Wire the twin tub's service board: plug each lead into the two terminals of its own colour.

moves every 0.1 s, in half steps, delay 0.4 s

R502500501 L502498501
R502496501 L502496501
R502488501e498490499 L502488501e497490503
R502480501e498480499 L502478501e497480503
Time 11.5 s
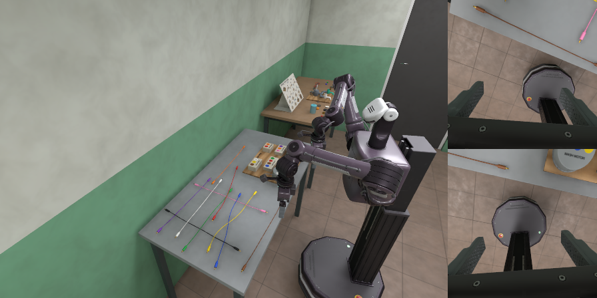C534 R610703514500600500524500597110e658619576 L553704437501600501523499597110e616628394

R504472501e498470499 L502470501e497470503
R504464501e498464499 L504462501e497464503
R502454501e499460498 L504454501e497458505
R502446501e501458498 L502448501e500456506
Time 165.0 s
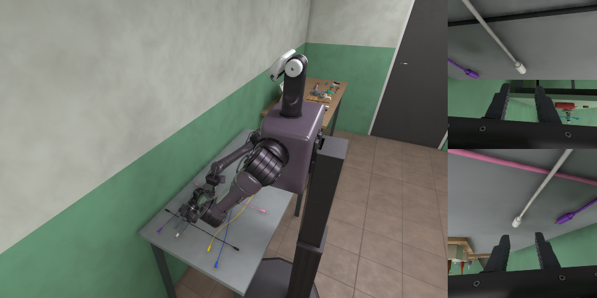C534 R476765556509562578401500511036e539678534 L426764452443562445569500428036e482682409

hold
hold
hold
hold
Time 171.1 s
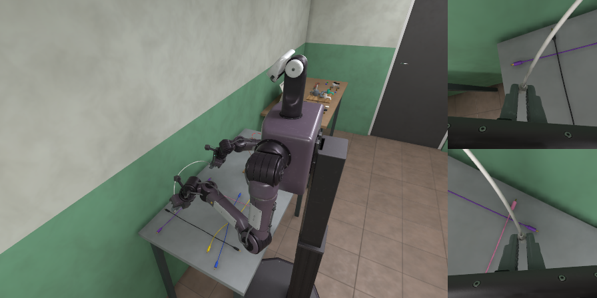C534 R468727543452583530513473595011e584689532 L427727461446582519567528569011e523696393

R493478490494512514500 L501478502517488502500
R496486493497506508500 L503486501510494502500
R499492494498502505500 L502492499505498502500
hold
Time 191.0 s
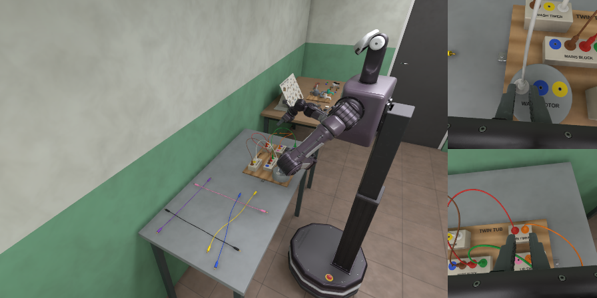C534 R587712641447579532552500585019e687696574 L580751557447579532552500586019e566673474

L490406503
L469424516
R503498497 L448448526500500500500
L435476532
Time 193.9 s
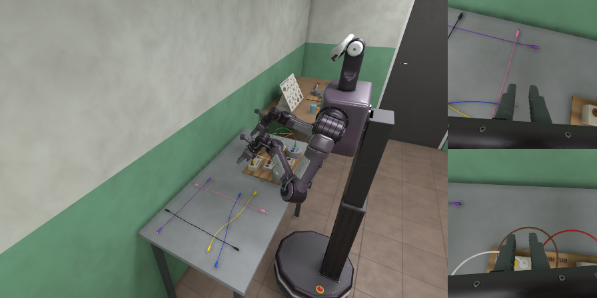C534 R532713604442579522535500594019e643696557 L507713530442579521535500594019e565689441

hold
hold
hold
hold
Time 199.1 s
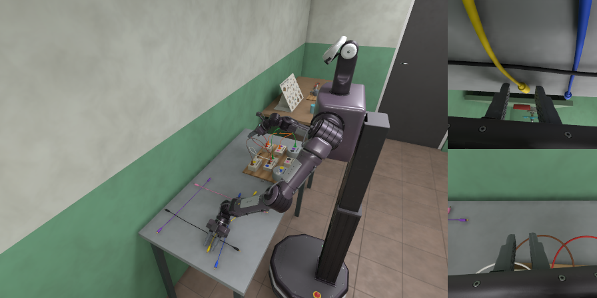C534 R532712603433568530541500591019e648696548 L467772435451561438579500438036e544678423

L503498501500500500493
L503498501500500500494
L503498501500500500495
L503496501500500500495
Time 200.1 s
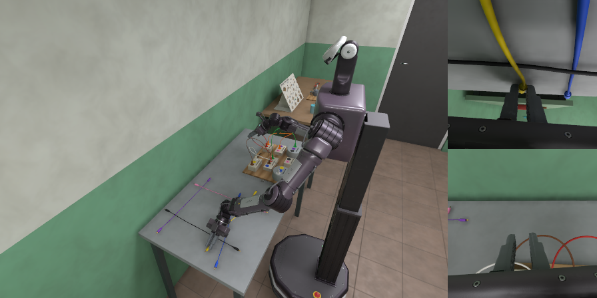C534 R532712603433568530541500591019e648696548 L467771435451561438579500438011e545678423

L480480550500534500500e485482492
L474492564500548500500e480480496
L469498576500556500500
L463498583500562500500
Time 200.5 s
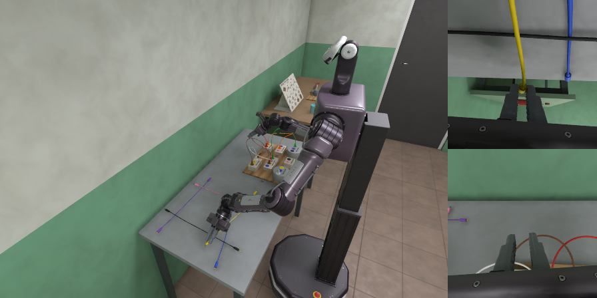C534 R532712603433568530541500591019e648696548 L467761438447561441575500433011e543673415

L462498586502564499500
L464498585502564499500
L467498586500564500500
L469498585500562500500
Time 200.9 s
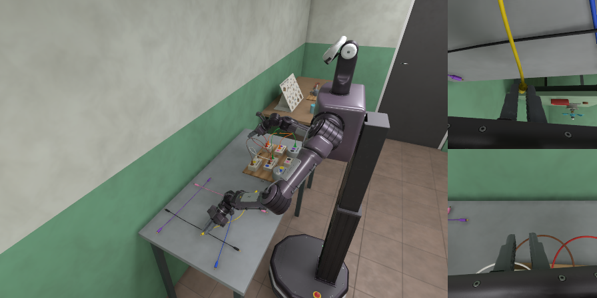C534 R532712603433568530541500591019e648696548 L461759451432561460550499414011e540669415

L470498580502558499500
L473498567502550499500
L482500549500538500500
L490504534500524500500
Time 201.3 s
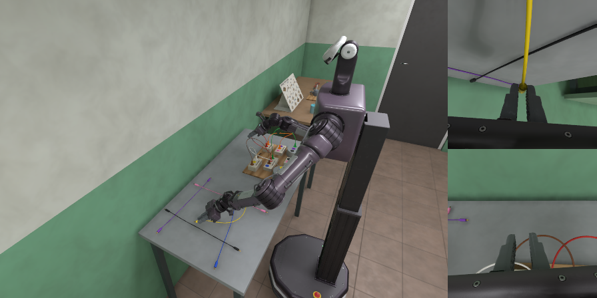C534 R532712603433568530541500591019e648696548 L453759470421561496504499400011e534664417

L495518516500512500500
L495530507
L496540502
L496542502
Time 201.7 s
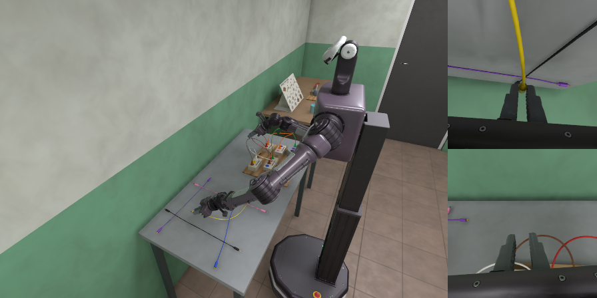C534 R532712603433568530541500591019e648696548 L447760484425561526467499406011e531662421

L498534501
L500522500500500500513
L502510499
hold
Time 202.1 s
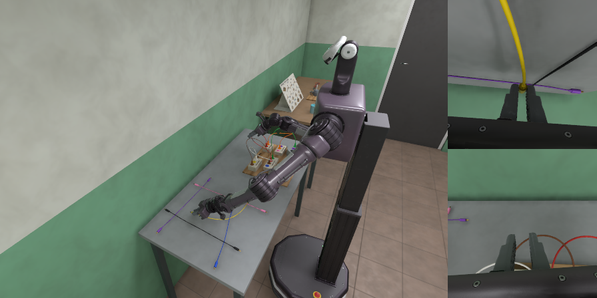C534 R532712603433568530541500591019e648696548 L445766487427561530462500408011e531667428

hold
hold
hold
L503494501
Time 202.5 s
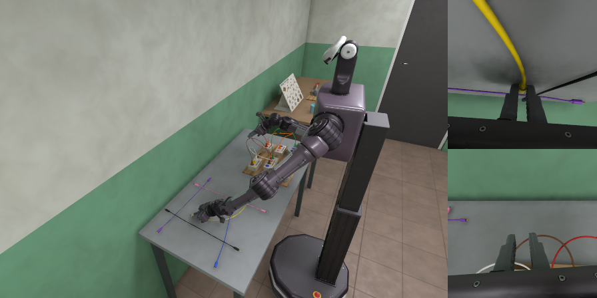C534 R532712603433568530541500591019e648696548 L444772487427561530462500408011e533671434

L504478500
L502464499
L501458497
L503462501
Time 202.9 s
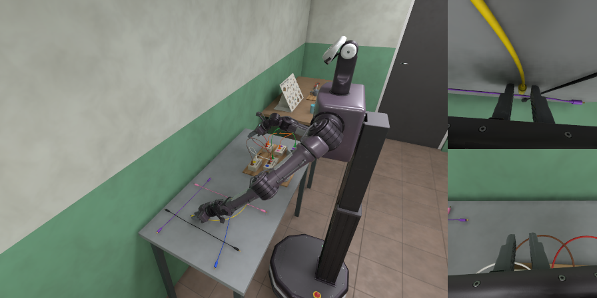C534 R532712603433568530541500591019e648696548 L444772487427562530462500408024e533671434

L503474501
hold
hold
hold
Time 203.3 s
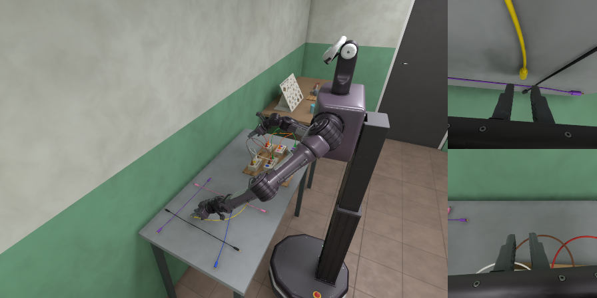C534 R532712603433568530541500591019e648696548 L444765487427562530462500408024e531667428

L502498499
hold
L501498497
hold
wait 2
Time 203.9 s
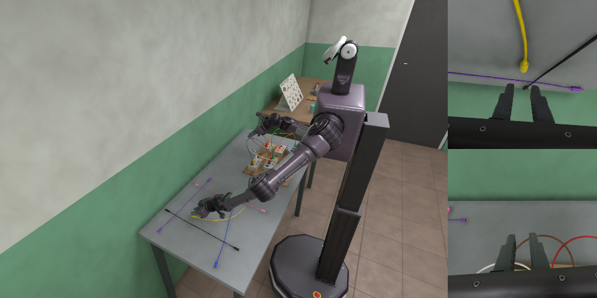C534 R532712603433568530541500591019e648696548 L444763487427562530462500408024e531665426

L502494499
L502488499
L502482499
L503476501503498501500
L503466501508494498500
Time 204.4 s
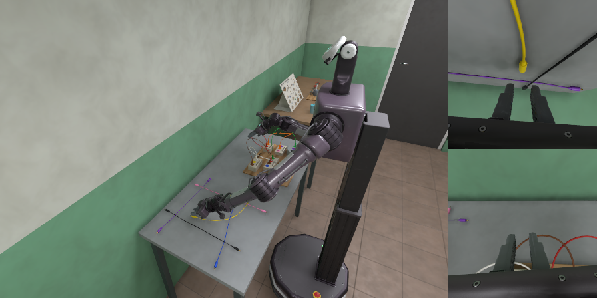C534 R532712603433568530541500591019e648696548 L444763487427562530462500408024e531665426

L502458499511490495500
L502452499516484492500
L503448501522480491500
L504442500530474488500
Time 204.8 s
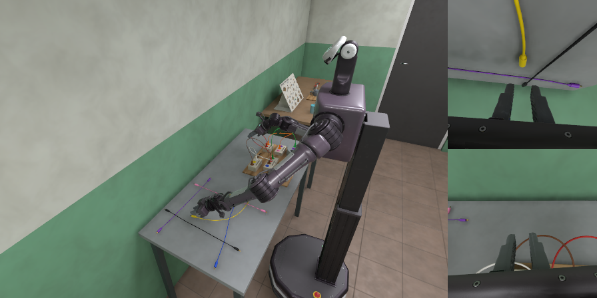C534 R532712603433568530541500591019e648696548 L444759487427561530463501407024e530662422

L509442500535468485500
L514442502541462484500
L521442505547456481500
L526442507551452477500
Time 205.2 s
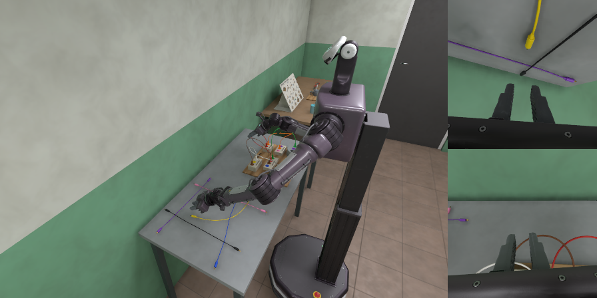C534 R532712603433568530541500591019e648696548 L444750487427562529473514405024e530659417

L529444510554450478500e511492477
L535444512554450478500
L540444513554450478500
L544446516554450478500
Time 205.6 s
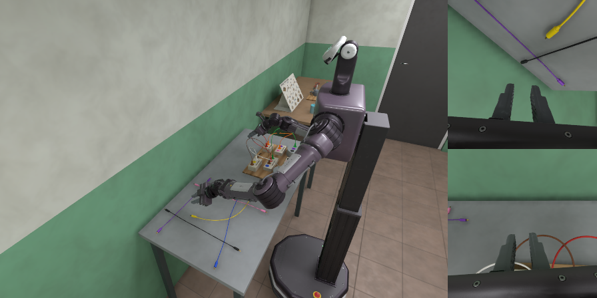C534 R532712603433568530541500591019e648696548 L447736487427563527510549413024e534656407

L546448517555450477500
L544454516555450477500
L544462516553450476500
L545470518555448475500
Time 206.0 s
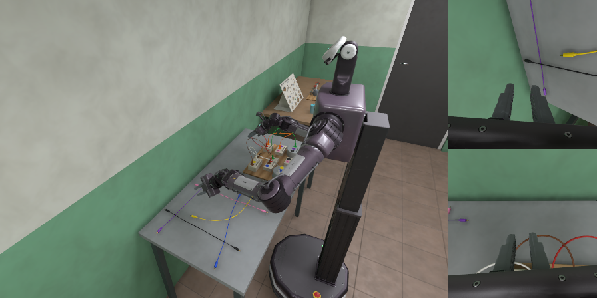C534 R532712603433568530541500591019e648696548 L454725489428565526544571445024e537655403

L546476520555448477500
L546486520554450478500
L546492520554450478500
L544496521552452479500
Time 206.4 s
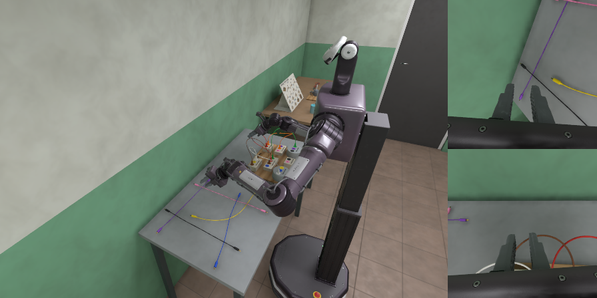C534 R532712603433568530541500591019e648696548 L463716493430567526569573497024e541657400

L544500521547456479500
L540500518542460481500e524526508
L535500516537466484500e521520505
L529500514531472487500e521520505
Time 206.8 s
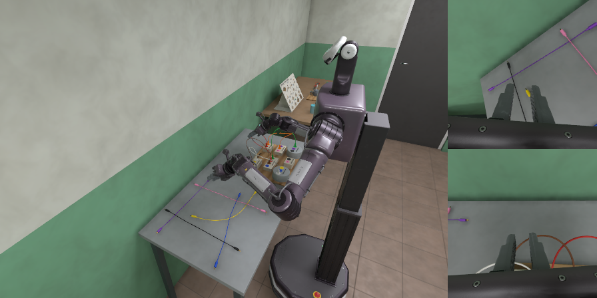C534 R532712603433568530541500591019e648696548 L473712497432568527570549551024e546663400

L525500510524478490500e518520505
L520498508519484493500
L514498506513488496500
hold
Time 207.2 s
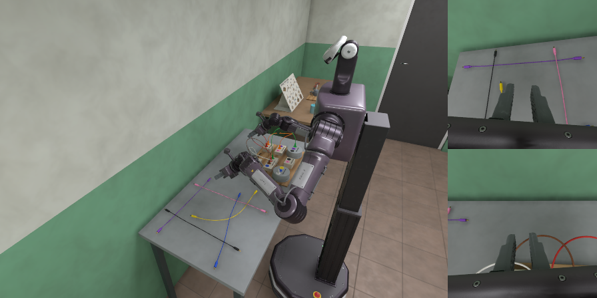C534 R532712603433568530541500591019e648695548 L481712501434569529554517582024e552669401

L505498502502498499500
L503498501
hold
hold
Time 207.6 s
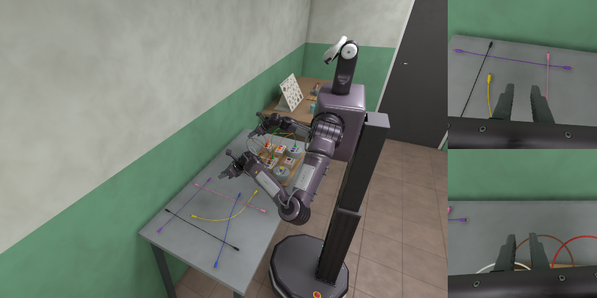C534 R532712603433568530541500591019e648696548 L485712502434569530543501590024e555672402

L502498499
B501500501
B505503507
B512508519
B521514532
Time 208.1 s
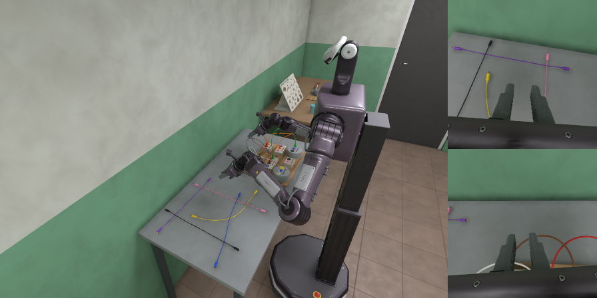C534 R532712603433568530541500591019e648696548 L486712503434569530542500591024e555672402

B530519544
B537524555
B541528564
B545531569
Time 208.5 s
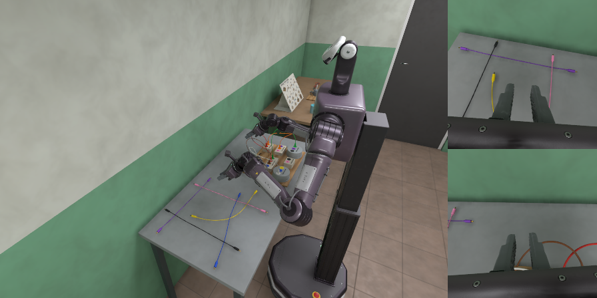C534 R525712599432568528538500593019e643696548 L482712497433569528538501592024e555672400

B547533572
B547533573
B546533573
B543531568
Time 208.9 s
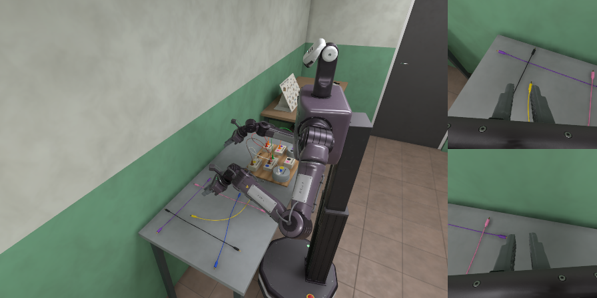C534 R480713571428568513518500598019e606696545 L460713462429569513519500598024e552672381

B539527561
B534522552
B527518542
B519513529
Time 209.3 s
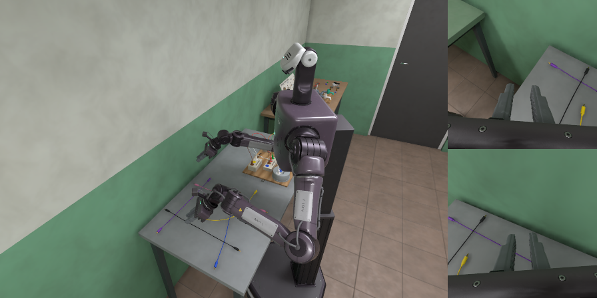C534 R442713530427568497496500600019e571696533 L446713420428569498497500600024e554672361

B510507516
hold
hold
hold
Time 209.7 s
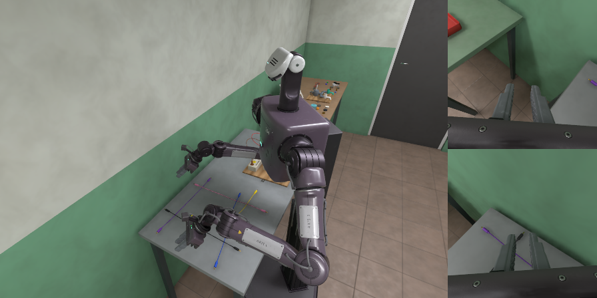C534 R425713504428568488484500599019e554696525 L442713395428569489485500599024e556672351

hold
hold
hold
hold
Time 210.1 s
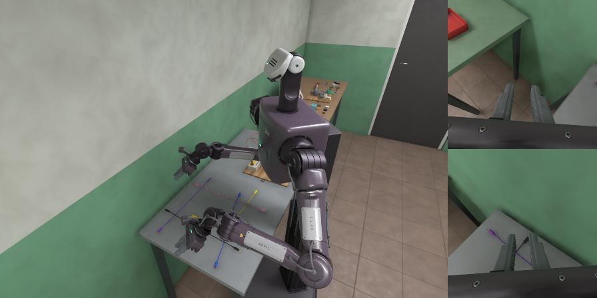C534 R424712502428568487482500598019e551696522 L443712393428569488483500599024e557672349

hold
hold
hold
R500502502502498500517
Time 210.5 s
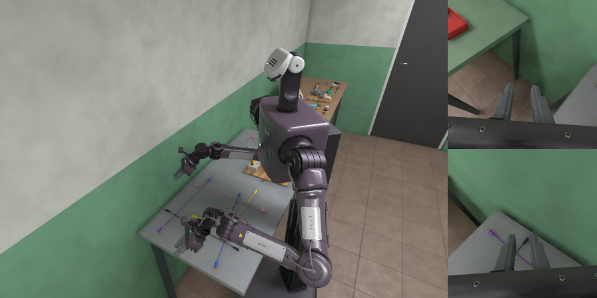C534 R423713501428568487482500598019e550696522 L442713392429569488483500599024e557672349

R498508500506494499500 L500500498
R496516499513490496500 L505498480
R494524501519486495500 L512498457
R490532501527478496500 L518498432
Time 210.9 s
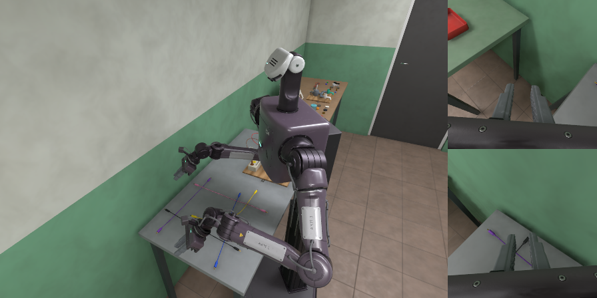C534 R423712501428568487482500598019e550696522 L443712393428569488483500599024e557672349

R488538498533474495500 L523498414500500502500e538450463
R484546498540468492500 L523498412e534440460
R482554497544462490500 L519498424
R482556499550460489500 L511498453
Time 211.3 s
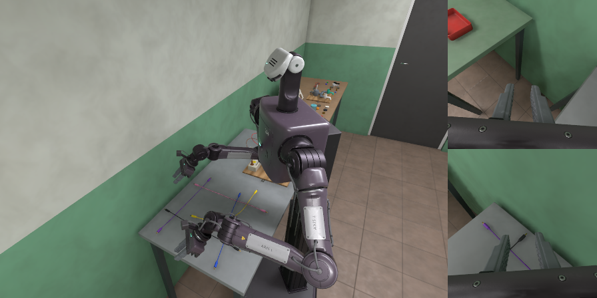C534 R421718501432572489470486594036e545695529 L444712383428569488483500599024e562668346

R482556499554458488500 L505498480
R480556501554456488500
R480558499554454488500
R482556499554456488500
